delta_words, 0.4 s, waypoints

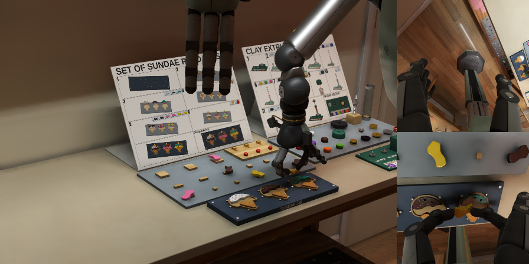R 274 713 1590, 8 99 7, 77 -11 63, 28, tips 0 -24 129, 23 99 132, 0 21 130, -23 97 134. L 25 258 934, 0 100 0, 4 0 100, 126, tips 0 76 145, 23 -74 147, 0 -74 147, -23 -74 147. Base. Camera 765, 1 36 93, 100 -4 0

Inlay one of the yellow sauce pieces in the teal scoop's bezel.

R right 20 down 19 near 2 ccw 2 close 2t500500500i500500500m500498499r500502498 L left 1 down 1 B500500500
